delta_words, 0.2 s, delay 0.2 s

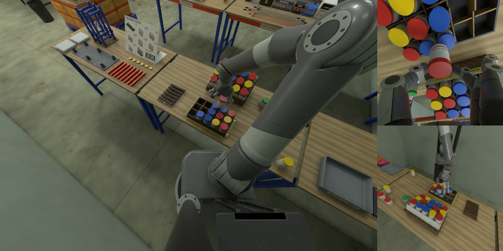R 232 675 548, 19 96 18, -57 -4 82, 46, tips 0 -37 175, 30 102 174, 0 33 178, -30 99 174. Base. Camera 858, 0 89 45, 100 0 0

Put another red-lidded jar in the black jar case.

R left 92 down 2 near 10 cw 13 close 15t500520494i500506496m500471490r500496502 B500500500
